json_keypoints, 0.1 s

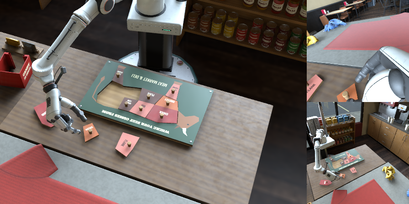R 845 -195 62, 9 75 -66, 99 -13 -1, 27, tips 21 33 177, 21 101 178, 9 61 105, -14 57 94, -30 55 84. Base. Camera 1810 266 1487, -62 -9 -78, -15 99 1
{"arm": {"points": [834.6, -284.9, 141.2, 822.0, -192.3, 62.3, 868.5, -198.4, 61.7], "thumb": [20.9, 32.8, 177.0], "index": [21.4, 100.7, 178.5], "middle": [8.7, 61.4, 105.2], "ring": [-14.3, 57.0, 94.0], "little": [-30.4, 55.3, 84.3]}, "base": [0.0, 0.0, 0.000]}

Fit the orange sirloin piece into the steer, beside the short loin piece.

{"arm": {"points": [837.1, -264.6, 129.8, 829.1, -172.7, 50.9, 866.2, -177.5, 50.4], "thumb": [21.0, 38.7, 177.0], "index": [21.4, 93.8, 178.5], "middle": [8.6, 61.5, 105.5], "ring": [-14.4, 57.6, 93.1], "little": [-29.9, 55.2, 84.3]}, "base": [0.1, 0.1, 0.000]}
